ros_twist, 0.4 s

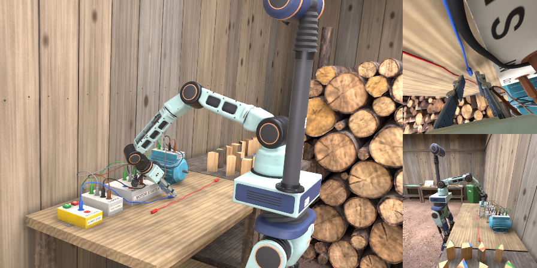R 542 -124 38, -20 -69 -69, 96 -28 0, 31. Base. Camera -438 1335 646, 49 -85 -19, -86 -51 6

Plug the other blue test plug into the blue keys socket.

twist: {linear: {x: 0.003, y: 0.002, z: -0.033}, angular: {x: 0.03, y: -0.01, z: 0.01}}
gripper: {position: 0.024}
cmd_vel: {linear: {x: 0.000, y: 0.000}, angular: {z: 0.000}}
